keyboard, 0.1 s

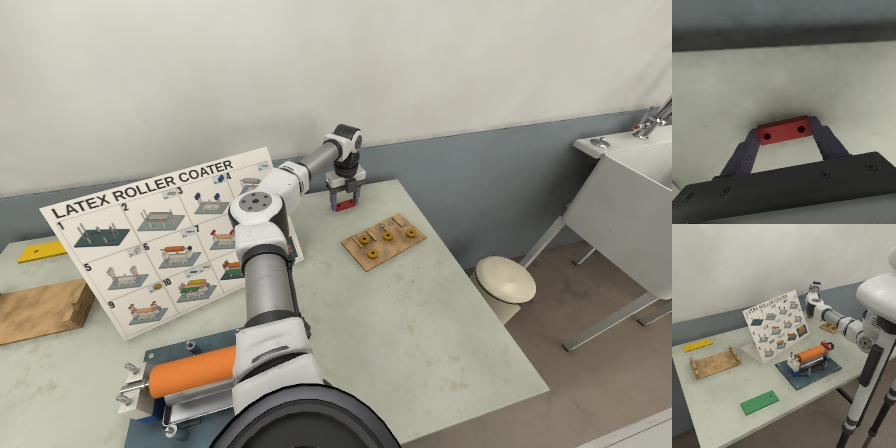R 28 565 655, 0 100 0, 90 0 43, 67. Base. Head -15 45. Camera 580, 0 71 71, 100 0 0

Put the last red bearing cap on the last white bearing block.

> r15 x12
